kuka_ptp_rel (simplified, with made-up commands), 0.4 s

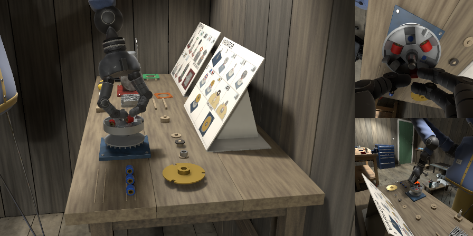R joints 126 17 -122 130 -71 6 161, 610 -91 110, 23 -23 -95, 82 57 6, 4, tips 0 -16 159, 15 15 161, -15 5 160. Torso joints 573. Base. Camera 827 -1051 456, -9 94 -34, 100 9 0

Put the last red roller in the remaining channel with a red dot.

PTP_REL {A1 -1.14, A2 -0.52, A3 -0.61, A4 -0.09, A5 -0.03, A6 -1.27, A7 -1.70}
GRIP(0.0)
